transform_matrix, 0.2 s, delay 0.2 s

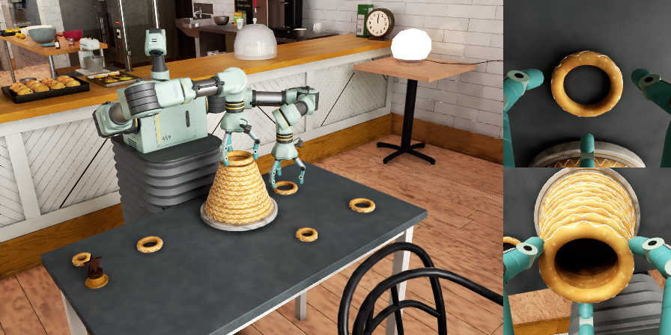R 419 42 210, 0 0 -100, -68 -74 0, 97, tips 0 -58 147, 50 28 147, -48 26 147. L 389 274 44, 0 0 -100, 80 60 0, 104, tips 0 60 147, 51 -30 147, -52 -30 147. Base. Camera 1534 -763 759, -73 56 -40, 62 78 -3
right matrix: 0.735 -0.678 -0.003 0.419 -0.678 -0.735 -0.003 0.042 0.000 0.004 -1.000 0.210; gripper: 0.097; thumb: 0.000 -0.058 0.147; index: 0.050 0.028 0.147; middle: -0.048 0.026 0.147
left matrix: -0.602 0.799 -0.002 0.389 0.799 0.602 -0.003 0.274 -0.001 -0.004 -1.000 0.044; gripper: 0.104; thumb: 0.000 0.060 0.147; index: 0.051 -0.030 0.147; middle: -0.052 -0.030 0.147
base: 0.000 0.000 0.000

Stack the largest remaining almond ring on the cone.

right matrix: 0.735 -0.678 -0.003 0.418 -0.678 -0.735 -0.003 0.043 0.000 0.004 -1.000 0.206; gripper: 0.083; thumb: 0.000 -0.049 0.147; index: 0.038 0.020 0.147; middle: -0.036 0.019 0.146
left matrix: -0.602 0.799 -0.002 0.390 0.799 0.602 -0.003 0.275 -0.001 -0.004 -1.000 0.028; gripper: 0.103; thumb: 0.000 0.058 0.147; index: 0.052 -0.030 0.147
